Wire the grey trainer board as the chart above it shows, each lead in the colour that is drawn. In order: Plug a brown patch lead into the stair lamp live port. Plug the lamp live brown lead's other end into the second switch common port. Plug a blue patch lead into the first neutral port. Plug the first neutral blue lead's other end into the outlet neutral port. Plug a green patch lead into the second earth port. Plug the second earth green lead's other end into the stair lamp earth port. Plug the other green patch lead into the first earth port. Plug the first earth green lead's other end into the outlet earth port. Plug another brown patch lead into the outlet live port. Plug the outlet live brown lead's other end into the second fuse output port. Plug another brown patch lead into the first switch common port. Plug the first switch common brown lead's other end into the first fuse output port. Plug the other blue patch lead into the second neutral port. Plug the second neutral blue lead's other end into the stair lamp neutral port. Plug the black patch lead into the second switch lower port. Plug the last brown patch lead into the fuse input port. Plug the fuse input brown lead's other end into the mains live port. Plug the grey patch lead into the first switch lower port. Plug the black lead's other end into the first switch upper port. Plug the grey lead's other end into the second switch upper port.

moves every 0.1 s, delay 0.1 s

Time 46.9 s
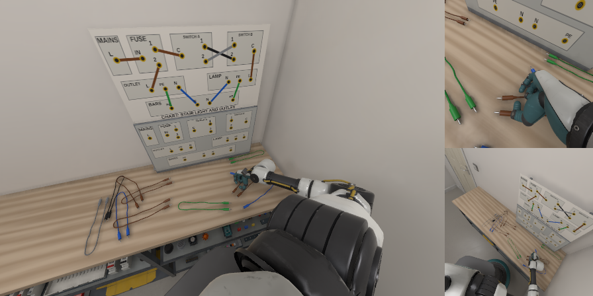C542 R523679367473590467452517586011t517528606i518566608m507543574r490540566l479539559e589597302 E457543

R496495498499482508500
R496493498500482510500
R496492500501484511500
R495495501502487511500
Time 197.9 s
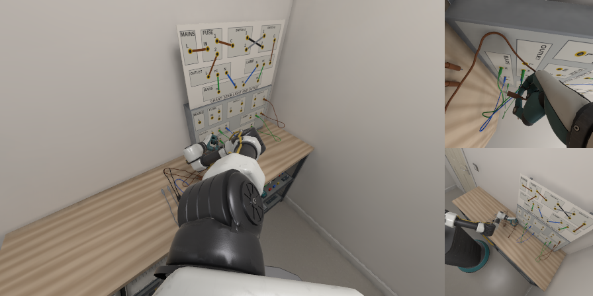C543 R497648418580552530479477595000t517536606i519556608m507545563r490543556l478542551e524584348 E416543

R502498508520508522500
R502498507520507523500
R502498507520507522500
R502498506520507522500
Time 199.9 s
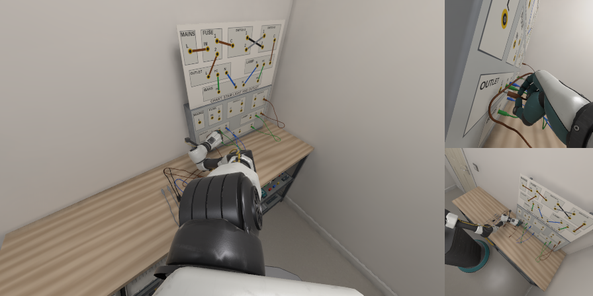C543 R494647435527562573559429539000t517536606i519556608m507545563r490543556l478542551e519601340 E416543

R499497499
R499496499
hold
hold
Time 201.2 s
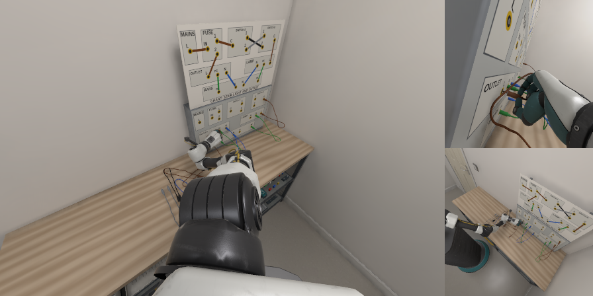C543 R493647437527563573559430539000t517536606i519556608m507545563r490543556l478542551e517601340 E416543

R496498502
R496497502
R496498502t502510495i502489494
Rt503512494i503488493
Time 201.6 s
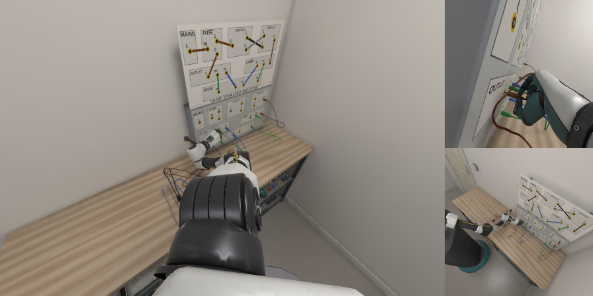C542 R492647438527563573559430539000t516536605i519556608m507545563r490543556l478542551e515602340 E416543

Rt503514493i503486492
Rt503516491i503485490
Rt504517490i504483489
Rt504518489i504482488
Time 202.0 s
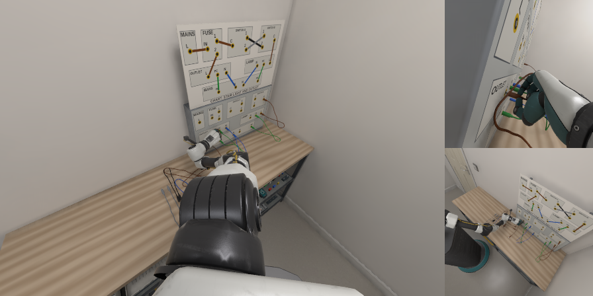C542 R492647438527563573559429539000t516536605i519556608m507545563r490543556l478542551e514602340 E416543

Rt504519489i504481487
R497498500t505523485i505478483
R496499501
R495499502t505523484
R494499503i505477482
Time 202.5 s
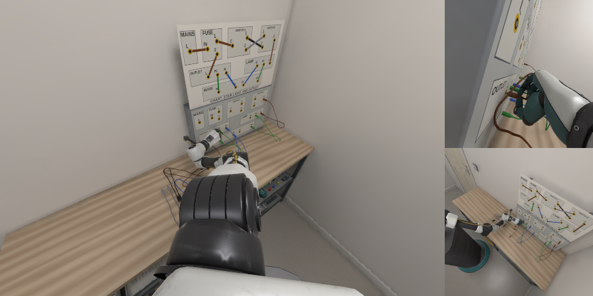C542 R491647439527563573559429539000t516537605i519556608m507545563r490543556l478542551e514603340 E416543

R493499503
R493499504
R493499505
R492498505
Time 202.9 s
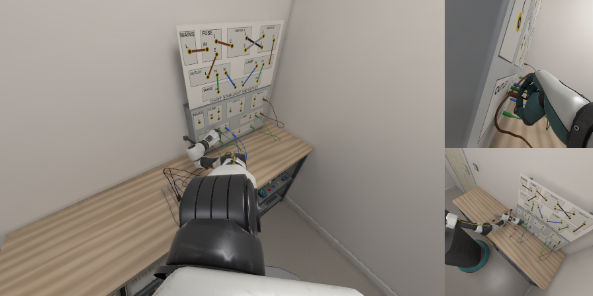C542 R490647440527563573559429539000t515537605i519557608m507545563r490543556l478542551e511604340 E416543

R492498506
R493499505
R493499505
hold
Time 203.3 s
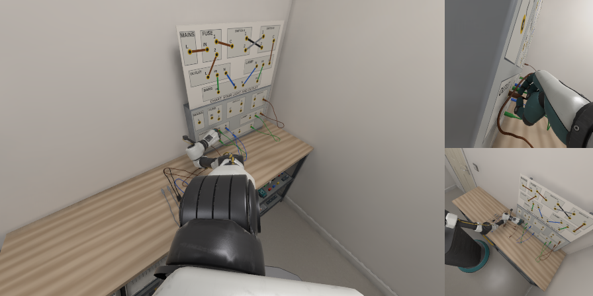C542 R490647441527563573559429539000t515538605i518557608m507545563r490543556l478542551e509605340 E416543

hold
R496498502500500500500
R499497499t506519489i505480486m500499501r500500501l501499501
Rt504507497i502492494m500499505r500499502l501498503
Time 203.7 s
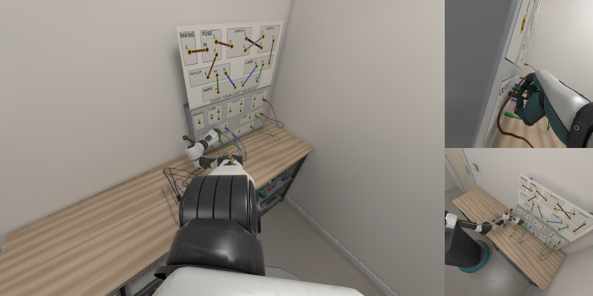C542 R489647441527563573559429538000t515538605i518557608m507545563r490543556l478542551e508605340 E416543

Rt503495501i500505499m500497508r500498505l500499505
R498497499500500500500t503490503i499509500m500499507r500498508l501498507
Rt503489503i499509500m500500506r500498507l500499505
Rt501493501i499507500m500501505l501499503
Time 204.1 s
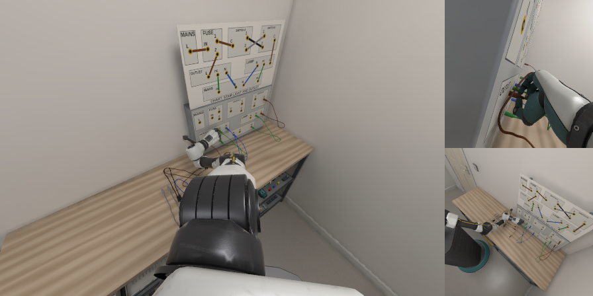C542 R490647440527563573560429538003t517534606i518561607m507543570r490541561l478540556e511604339 E416543

Rt500498499i500502500r500500502l500500502
Rt500501499i500499500
Rr500500501
hold
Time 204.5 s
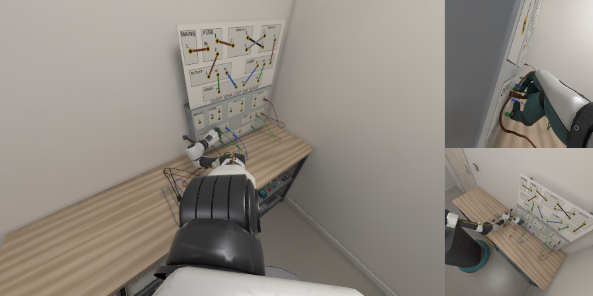C543 R490647440527563573560429538013t518527607i518566608m507544574r490540565l479539560e511604339 E416543

R501498498
R501498497r499500501
hold
hold
Rr500501501
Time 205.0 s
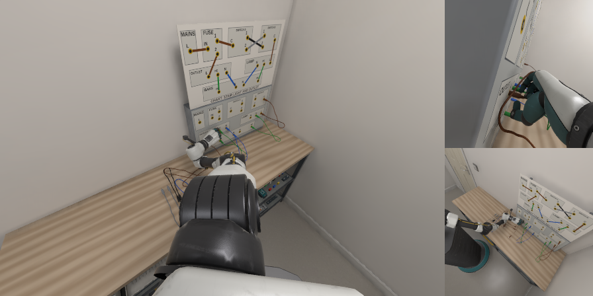C543 R490647439528563573560429538011t518528607i518565607m507544575r490540566l479539560e511604339 E416543

hold
R500496498
R499495496
R499493494
R499493493
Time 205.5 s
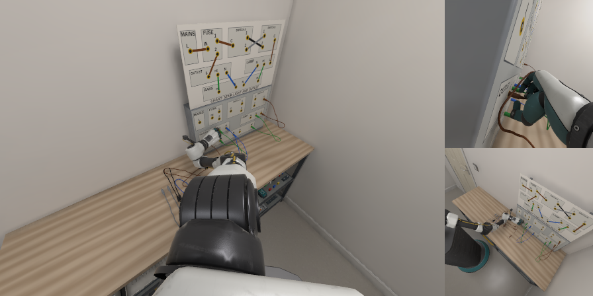C543 R490647439528563573560429538011t518528607i518565607m507544575r490540567l479539560e512603339 E416543

R498493493r501500500
R499493493
R499493493
R500497498r500501500
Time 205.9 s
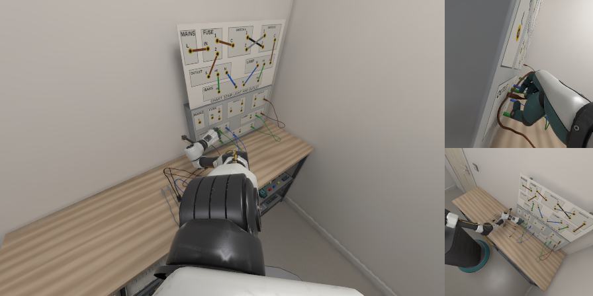C543 R490645437527563573560429538011t518528607i518565607m507544575r490540566l479539560e514602339 E416543

R501499499
hold
R501497497i499501501
hold
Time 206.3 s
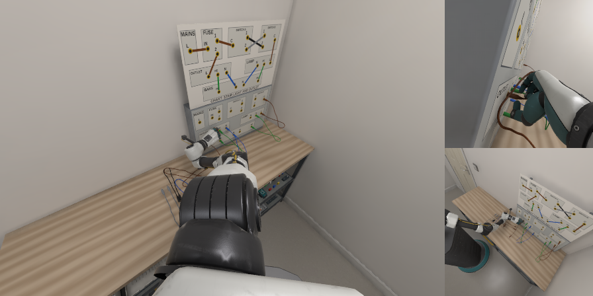C543 R489645437527563573560429538011t518528607i518565607m507544575r490540566l479539560e514602339 E416543

hold
hold
R496495498503496502500
R491494500506492504500
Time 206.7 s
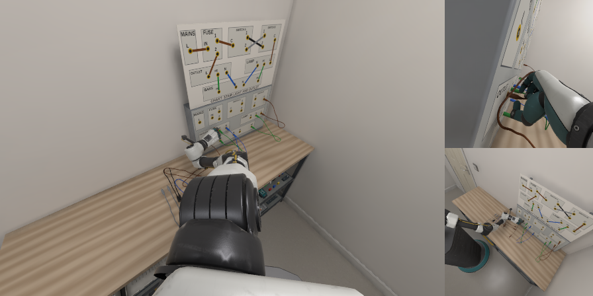C543 R490645437527563573560429538012t518528607i517566608m507544575r490540566l479539560e514602339 E416543

R487493501509490505500i500499499r499500501
R486493502509490505500
R490495501506493504500
hold
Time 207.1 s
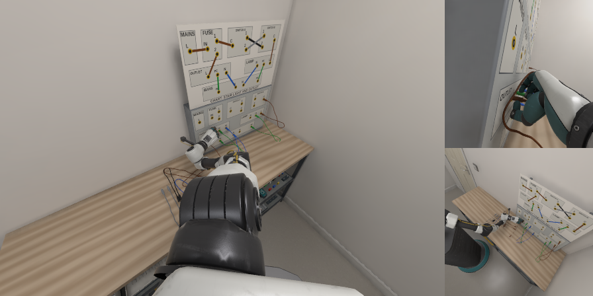C542 R484643439514556582559429538011t518528607i517565608m507544575r490540567l479539560e515602339 E416543

Rr501500500
R499498499
hold
hold
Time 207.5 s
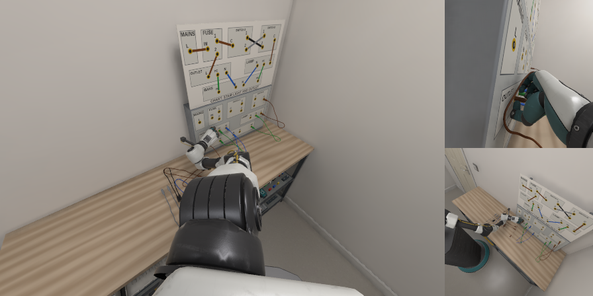C543 R484643439512555583560429538011t518528607i517565608m507544575r490540567l479539560e516602339 E416543

hold
R499496497
R499495495
R499494493
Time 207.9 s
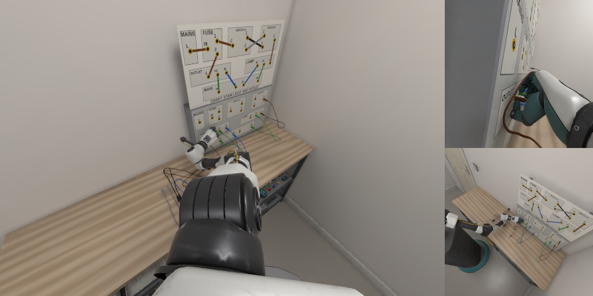C543 R484643439512555583560429538011t518528607i517565608m507544575r490540567l479539560e516602339 E416543

R499494493
R498493493
R498493494
R498494493
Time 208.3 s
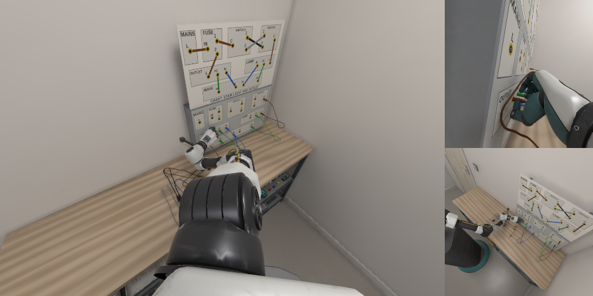C543 R483641437512555583560429538011t518528607i517565608m507544575r490540567l479539560e518601340 E416543

R499494493
R499494493i500501500
R499494493
R498494493
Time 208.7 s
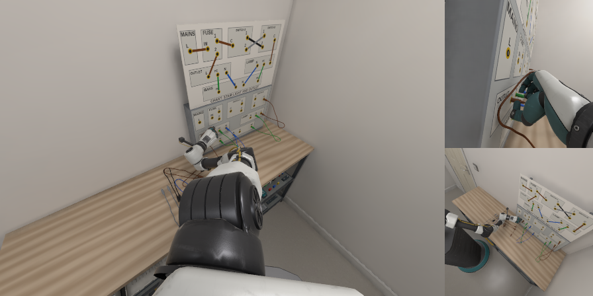C543 R483640435512555582560429538011t518528607i517565608m507544575r490540567l479539560e520599341 E416543

R498494493
R498493493
R499494493
R499494493m499500500
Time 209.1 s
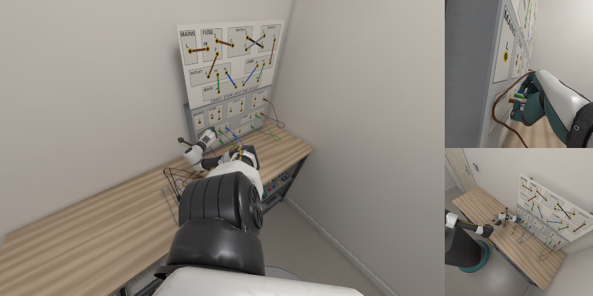C543 R483639433512555582560429538011t518528607i517566608m507544575r490540567l479539560e521597342 E416543

R499494493
R498493493
R498493493i499500501
R498493493
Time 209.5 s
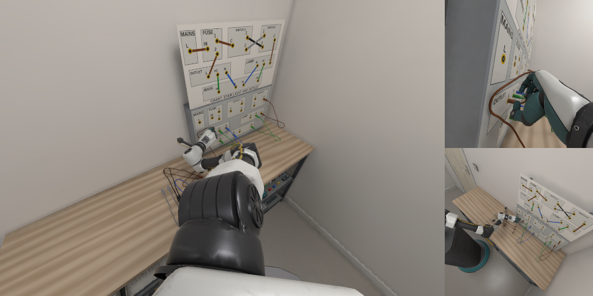C543 R483638431512555582560430538011t518528607i517566608m506544574r490540567l479539560e523595342 E416543

R498493493
R499493493
R498493492i500500499
R498493492
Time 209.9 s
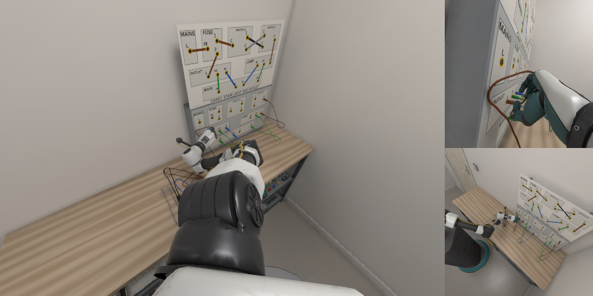C543 R482636429512555582560430538011t518528607i517566609m506543574r490540567l479539560e524593343 E416543

R498494493
R499495495m501500500
hold
hold
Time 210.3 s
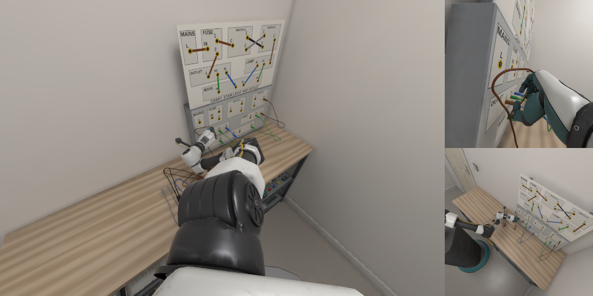C543 R482635427512555582560430538011t518528607i517565608m506543574r490540567l479539560e524591344 E416543

hold
hold
Rm499500500
hold
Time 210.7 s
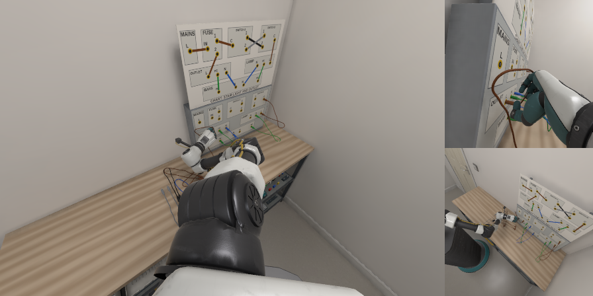C543 R482635427512555582560430538011t518528607i517565608m507543574r490540567l479539560e524591344 E416543

R501498496
R502500495
R503501494i499501500
R503501494
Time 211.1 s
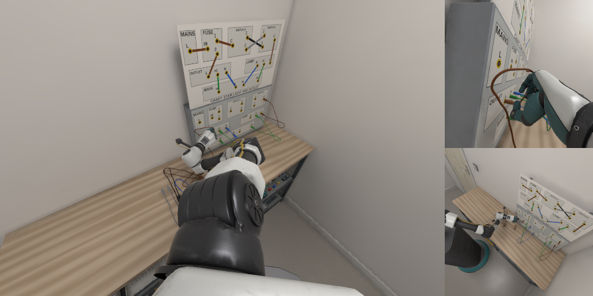C543 R482636426512555582560430538011t518528607i517565608m506543574r490540567l479539560e525591344 E416543

R503501493
R502501493
R502501494i499501500
R502501494
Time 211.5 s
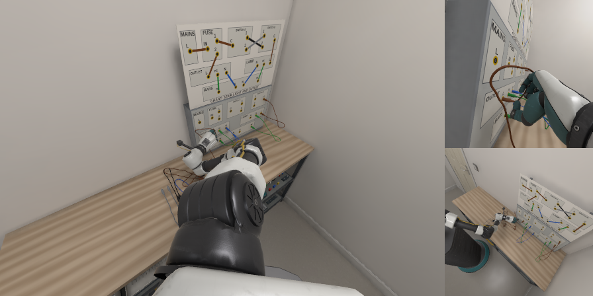C543 R484637424512555582560429538011t518528607i517565608m506543574r490540567l479539560e526591344 E416543

R503501494
R503501494
R503501494
R502501494
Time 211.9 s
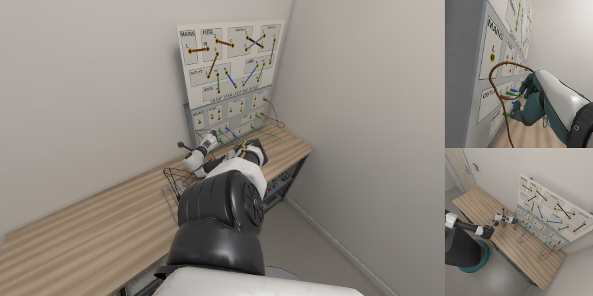C543 R485638423512555582560429538011t518528607i517566608m506543574r490540567l479539560e527591343 E416543

R502501494
R502501494
R503501494
R503501493
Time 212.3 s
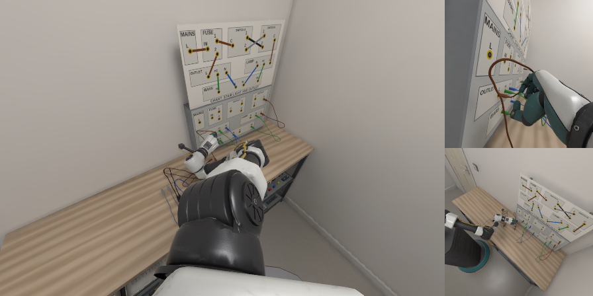C543 R486639421512555582560429538011t518528607i517566608m506543574r490540567l479539560e528592342 E416543

R503501493
R502501494
R502500495
hold
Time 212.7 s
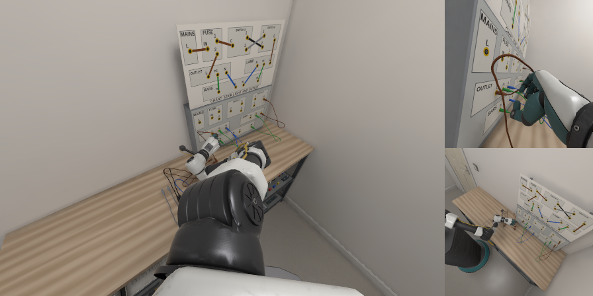C543 R487641419512555582560429538011t518528607i517566608m506543574r490540567l479539560e529593342 E416543

hold
R499498498
hold
hold
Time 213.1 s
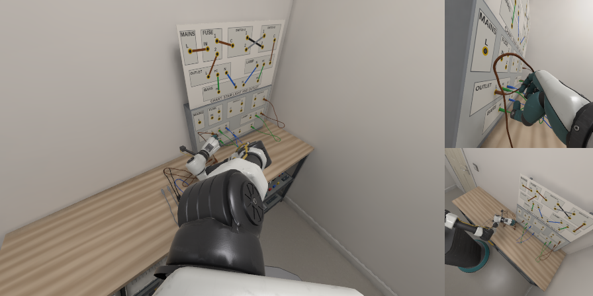C543 R488641419512555582560429538011t518528607i517566608m506543574r490540567l479539560e530593341 E416543

Rt501501500i500502501
Rt513507503i498516508m500498510r500499503
Rt535522502i503546508m498522542r498505528l501498509
Rt546539492i510564496m498572549r493541553l493516537
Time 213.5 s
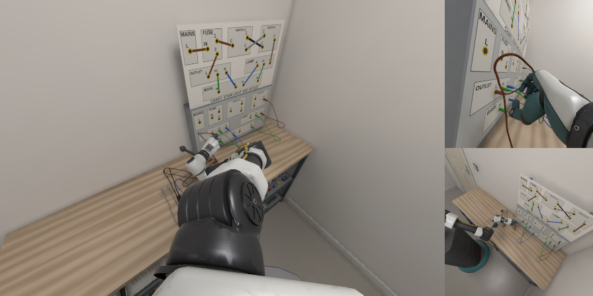C543 R488641419512555582560429538011t525531609i516574613m506542580r490540568l479539560e530593341 E416543

Rt537553476i515559482m500606519r489593535l479557541
Rt520540477i511536480m502593483r491598505l472582514
Rt504523485i510519482r491566479l476566490
Rt498508496i507511486m501517483r497524481l491532481
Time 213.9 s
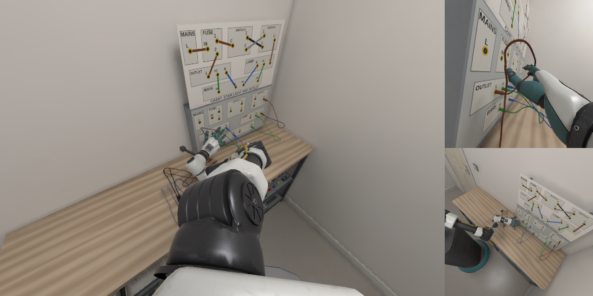C543 R488641419512555582560430538046t571582589i530639601m505648608r480632610l456604600e530593341 E416543

Rt498504498i506508488r498509489l498511488
Rt498502499i504505492
Ri501502497
Ri500500501
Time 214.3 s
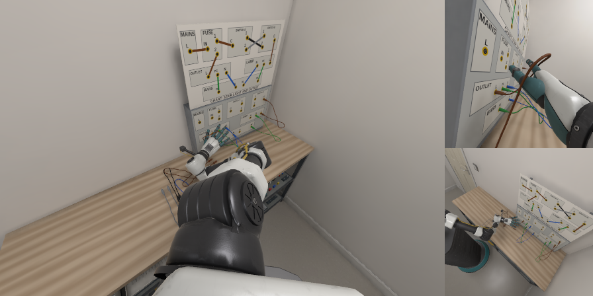C542 R488641419512555582560429538051t569588587i537650586m506657597r478645597l451623583e530593341 E416543

Ri498497505
Ri497497506
R499498499
hold
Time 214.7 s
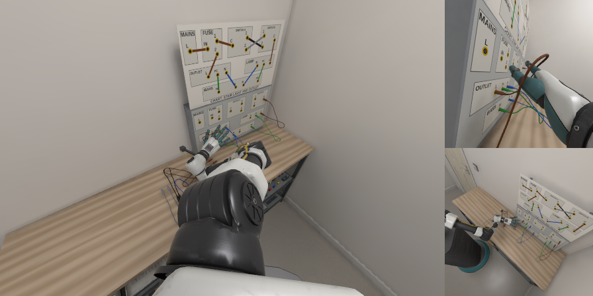C542 R488641419512555582560429538049t568588587i535647592m506657597r478646596l451624582e530593341 E416543

hold
R503503490499499501500
R507508481498498501500
R511512473497497502500
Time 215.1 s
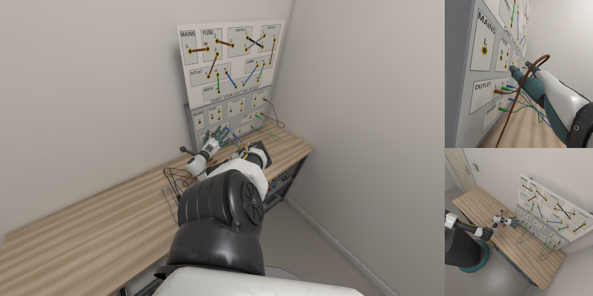C543 R488642417511556582560430539049t568588587i534646593m506657597r478646596l451624582e530593341 E416543

R512513470497496502500
R512514469496496503500
R512514469496496503500
R510515470495497503500
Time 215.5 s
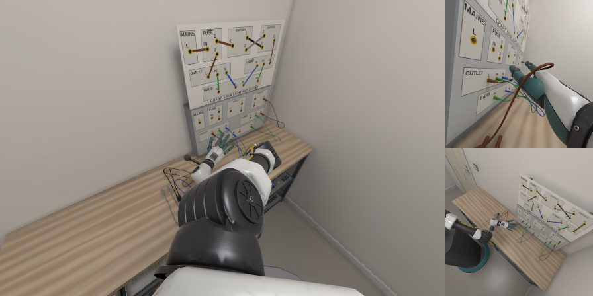C542 R493648406506560580560434545049t568588587i534646593m506657597r478646596l451624582e536591339 E416543

R509516470495497502500
R506516470494496503500
R505516469494496503500
R503516468494496503500
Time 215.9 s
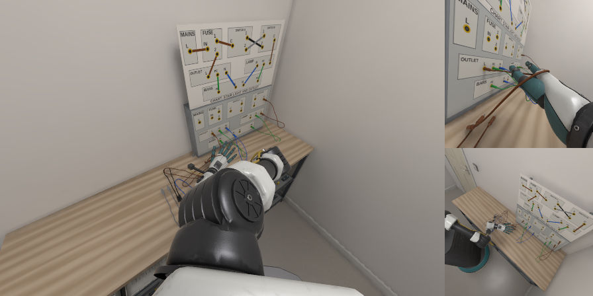C542 R496654395500565576560439552049t568588587i534646593m506657597r478646596l451624582e543593334 E416543

R500515468494496504500
R497513467493496504500
R494511466491496505500
R491509465490496505500
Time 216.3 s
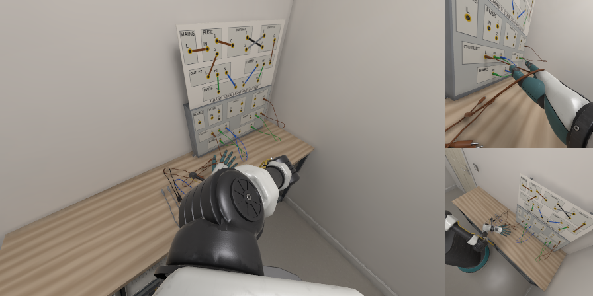C543 R496661383493572569560448561049t568588587i536646593m506657597r478646596l451624582e549596326 E416543

R488507466489496506500
R486505468488497507500i498500500
R485503469488497507500
R484501468488497506500i496500501
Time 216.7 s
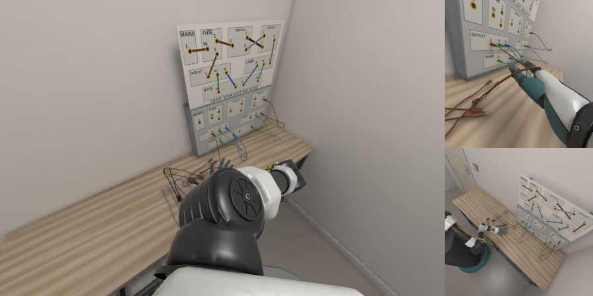C543 R491665372483581556560463572049t568588587i537646592m506657597r478646596l451624582e552597322 E416543

R483499467488497506500
R485498470489497506500i495499502
R488498475492498505500i495498503
R492498484495499503500i495498503
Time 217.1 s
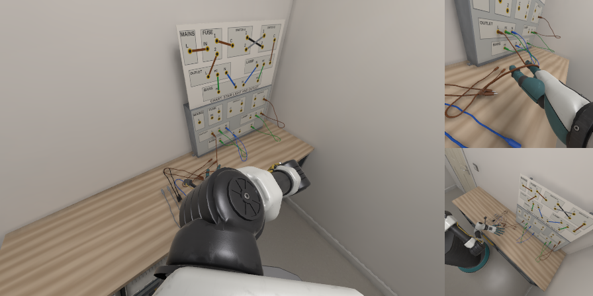C543 R485665360474588541557480579050t568588587i536647591m506657597r477646596l451624582e554596321 E416543

Ri494498504
hold
Ri494497505
Ri495496506
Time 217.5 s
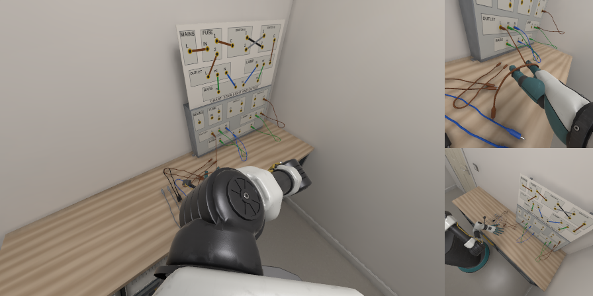C543 R484665358472589537557484581050t568588587i535648591m506657597r477646596l451624582e555595321 E416543

R500499499503501499500
R504500506506497496500i495496505
R508501514510492493500
R512502519513488490500
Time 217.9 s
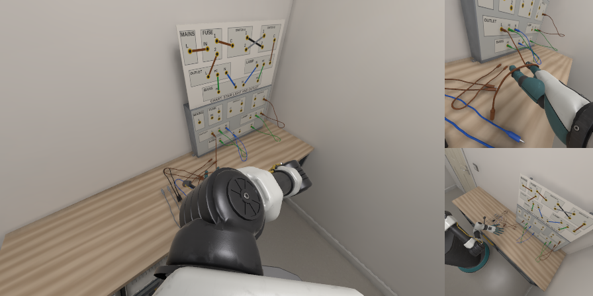C543 R485666360474588539554480582048t568588587i532645595m506657597r477646596l451624582e555596320 E416543

R513504520514487489500i499500501
R514504519514487488500i502501499
R513504519514487488500i503502498
R513503518515488488500i504501497
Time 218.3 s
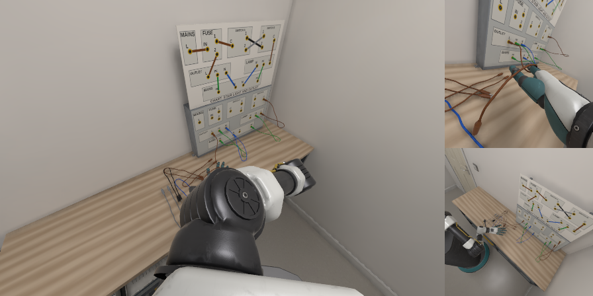C542 R490667368478584550535459584048t568588587i531644597m506657597r477646596l451624582e557594320 E416543

R513502518515488488500
R513501518516489488500i502502497
R512501518516488489500
R512502517516488489500i501503496
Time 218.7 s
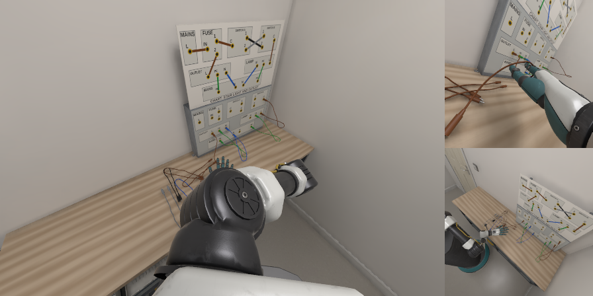C542 R495668376482576563514438578048t568588587i534644596m506657597r477646596l451624582e558593319 E416543

R512502517516488490500i500502496
R512503515516489490500i500501498
R512504513515488490500
R511504510512489490500
